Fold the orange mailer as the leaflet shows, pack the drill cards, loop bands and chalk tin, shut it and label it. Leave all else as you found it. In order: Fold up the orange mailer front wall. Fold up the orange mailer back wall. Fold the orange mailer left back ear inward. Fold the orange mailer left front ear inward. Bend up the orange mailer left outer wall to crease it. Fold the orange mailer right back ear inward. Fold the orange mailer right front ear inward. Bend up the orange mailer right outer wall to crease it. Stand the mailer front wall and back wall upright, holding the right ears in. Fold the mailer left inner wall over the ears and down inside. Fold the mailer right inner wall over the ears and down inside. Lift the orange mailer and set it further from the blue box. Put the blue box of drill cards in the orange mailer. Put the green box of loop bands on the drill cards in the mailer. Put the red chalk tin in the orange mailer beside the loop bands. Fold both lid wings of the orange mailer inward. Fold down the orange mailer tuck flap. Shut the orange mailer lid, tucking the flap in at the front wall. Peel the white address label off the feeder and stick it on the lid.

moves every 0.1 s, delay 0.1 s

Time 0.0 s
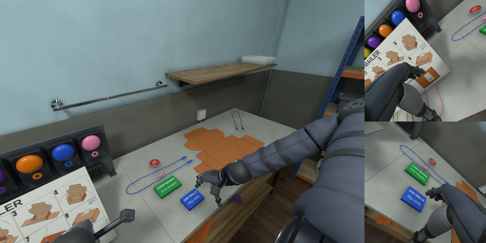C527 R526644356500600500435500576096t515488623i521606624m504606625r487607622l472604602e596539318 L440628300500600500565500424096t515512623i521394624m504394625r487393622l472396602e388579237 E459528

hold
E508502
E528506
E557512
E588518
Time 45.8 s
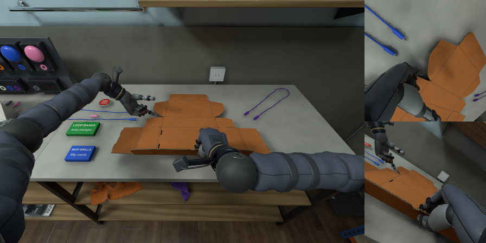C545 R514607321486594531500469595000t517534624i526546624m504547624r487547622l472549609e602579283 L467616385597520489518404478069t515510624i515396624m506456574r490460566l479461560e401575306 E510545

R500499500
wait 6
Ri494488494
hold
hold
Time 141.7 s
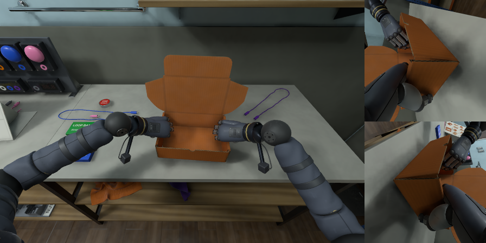C545 R541624348506577564400500509006t515538624i521558624m503558626r488558622l472557609e598615254 L481624353504577564400500507005t515467624i521447625m503446625r488446622l472446609e389596284 E510545

Lr500502499 B539500500
B545500500
B542500499
B531500499
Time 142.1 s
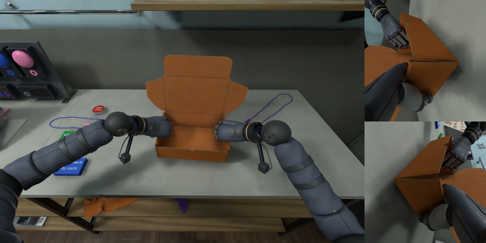C545 R541625348506577564400500509006t515538624i521558624m503558626r488558622l472557609e597615251 L481624353504577563400500507005t515467624i521447625m503446625r487446622l472446610e389595281 E510545

Rm501493497 B515500500
hold
hold
hold
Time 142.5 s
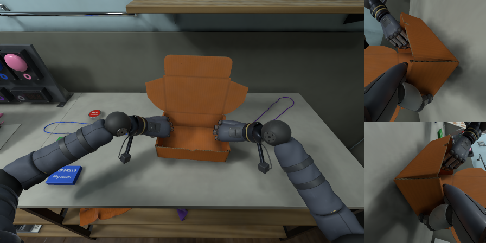C545 R541624348506577564400500509006t515538624i521558624m504558626r488558622l472557609e598615254 L481624353504577564400500507005t515467624i521447625m503446625r487446622l472446610e389596284 E510545

hold
hold
hold
hold
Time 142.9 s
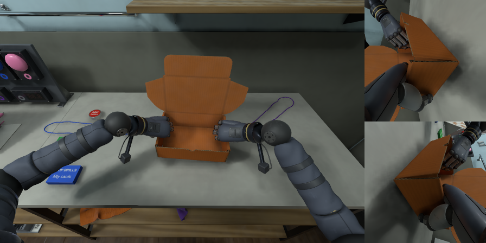C545 R541624348506577564400500509006t515538624i521558624m504558626r488558622l472557609e598615254 L481624353504577564400500507005t515467624i521447625m503446625r487446622l472446610e389596284 E510545

R512504496500503500500 L512503502500503500500
R523508494500506500500 L524508506500505500500
R528510494500506500500 L529510506500506500500
R524510494500505501500 L525509505500505500500
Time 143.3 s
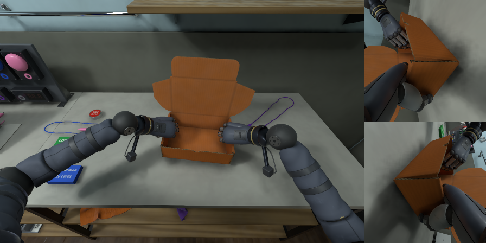C545 R548626346510577563401501514006t515537624i521558624m504557626r488557622l472557609e600615250 L488626354507577563401500512005t515467624i521447625m503447625r487446622l472446610e393598287 E510545

R514511496500504501500 L514512503500503500500
R504514498500502500500 L504514501
R500515500 L499515500
R500513500 L499514500
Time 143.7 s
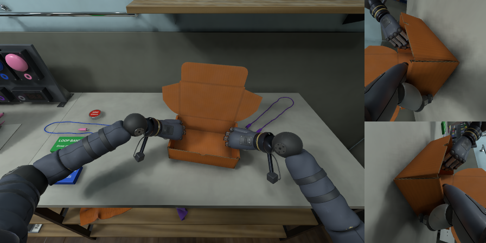C545 R553632345512577563402501518006t515537624i521558624m504557626r488557622l472557609e603616245 L493632356510577563401499516005t515467624i521447625m503447625r487446622l472446610e399601290 E510545

R500508500 L500509500
hold
hold
R500503499t500505499i500499500m500496499r500498499l500499500 L500502500t500494499i499503499m501502499r500501500l500501500
R501502499t501500500i500501500m500500501r500500501l501500500 L500501500t501500500i500499500m500500501r500499500l501500500
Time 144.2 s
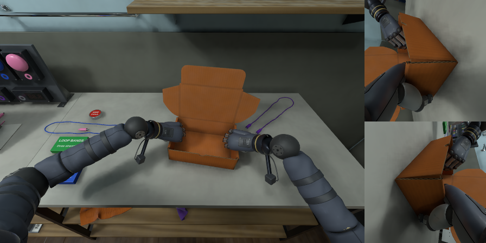C545 R553634345512577563402500518006t515537624i521558624m504557626r488557622l472557609e602617245 L493634356510577563401500516005t515467624i521447625m504447625r487446622l472447610e399602289 E510545

R501501500t500499500i500502500m500502500r500502500l500502500 L499500500t500501500i500498500m500498500r500498500l500498500
R501500500t500497500i500503500m500503499r500503500l500503500 L499499500t500502500i500497500m499497500r500497500l500497500
Rt500496500i500504500m500504499r500504499l500504500 L500499500t500504500i500497500m500496499r500496500l500496500
R500498499t500491500i500508501m500509500r500509500l500508500 L500497500t500507500i500489500m500490500r500491500l500493500
R500484499t500489500i500511501m500511500r500510500l499513500 L500483500t500511500i500484500m500486500r500486500l500483500
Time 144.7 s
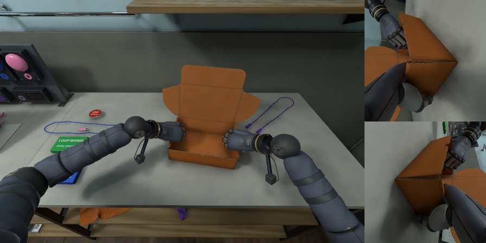C545 R553634345512577563402501518012t515534624i521561624m504561625r488561622l472560609e602617244 L493634356510577563401500516012t515470624i521444625m503443626r487443622l472443610e399602289 E510545

R500469500t500491500i500507501r500509500l500511500 L500469500t500506500i500487500m500488500r500488500
R500462500l500507500e503492514 L500462500l500490499
R500464500500500501500t500497500i500501500m500502500e501492514 L500462499499499499500m501497500r500497500
R502471504499501508500t500498500i500501500r500501500l500502500 L496464498496494499500t500508500i500491500m501491500r500490500l501491500
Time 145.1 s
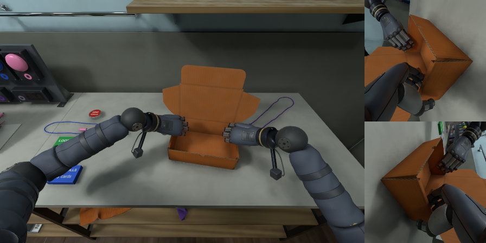C545 R553623345512577563402500518033t515523624i521571625m504572625r487572622l472573609e604614248 L493623356510577563401500516035t515479624i521429625m503429625r487429622l472427609e398598292 E510545

R505479507498501515500r500501500 L490468496493488498500t500517500i500483500m500483500r501486500l501486500
R508484507497501519500i500501500 L484477494492484497500t500523500i500477500m500477500r501482501l501482498
R508483506496500519500 L478486494492484497500t500518500i500483500m500482500r500482499l500487497
R507483505496500519500 L472499495492485498500l500492497
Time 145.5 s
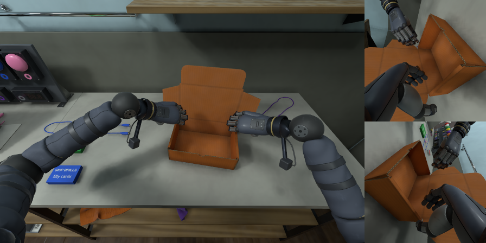C545 R554614347501579561403486519036t515522624i521572625m504573626r487573622l472575609e604612250 L490610354504581558400503503060t515490625i521415626m504415626r488417622l473414609e397594294 E510545

R507483504496500519500 L469509496492486499500r500494499l499495498
R508483502495500518500 L469515496494488499500t500501500i500499500r500498500l499495498
R509482501495499518500 L470518496495489499500
R508481499495498518500 L472521496495490499500
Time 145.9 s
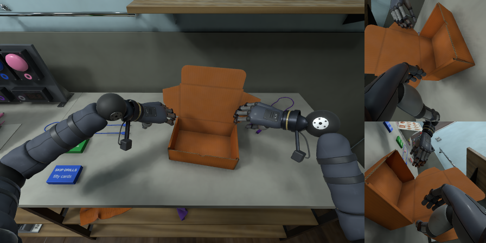C545 R557605348475579555412457522036t515521624i521573625m504573626r487573622l472575609e604612251 L476612352494588548402505479088t515505624i521402626m504402626r488401621l472402606e389592287 E510545

R508481498495498518500 L472521496495490499500
R508481498494498518500 L472521495495489499500
R508481498493498518500 L472520494496489498500
R509481499492497517500 L471518492496488498500
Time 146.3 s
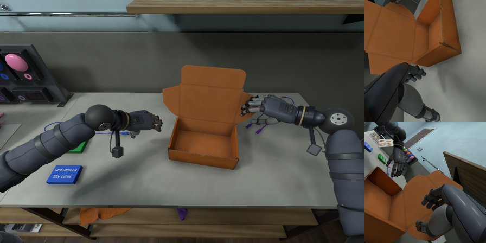C545 R559597347452573548426437523036t515521624i521573625m504573626r487573622l472575609e602613252 L463621349489591539407505463088t515505624i521401626m504402626r488401621l472401605e382590278 E510545

R509482501491496516500 L470516490495486498500
R509483504491496516500 L469512488494485498500
R508484507490497516500 L469508487494485497500
R509485511488497515500 L468504486494484497500
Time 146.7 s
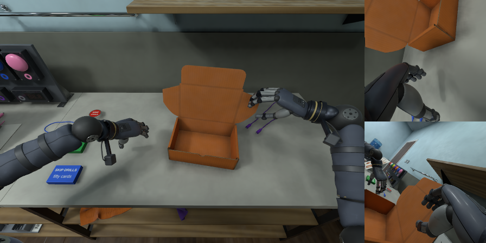C545 R563588347432564536443423529036t515521624i521573625m504573626r487573622l472575609e601611256 L450628345485594530417504445088t515505624i521401626m504402626r488401621l472401605e374584269 E510545

R509488514487497513500 L467501486494484497500
R509491516486497512500 L467500486495485497500
R509494518485497511500 L467499486496485497500
R508497518484498509500 L468498486496485497500
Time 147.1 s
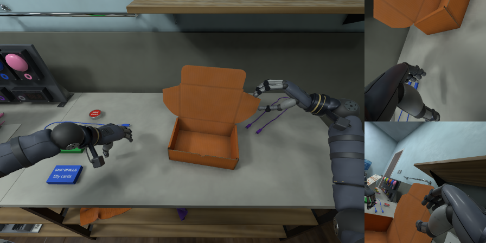C545 R566582352418554521458419542036t515521624i521573625m504573626r487573622l472575609e600606264 L436629339484597518432503427088t515505624i521401626m504402626r488401621l472401605e367568261 E510545

R508499516483499507500 L469497485496485496500
R508501513482500506500 L469496484496485496500
R507502510482501505500 L469494483496484496500
R506503507481502503500 L469493481497483495500
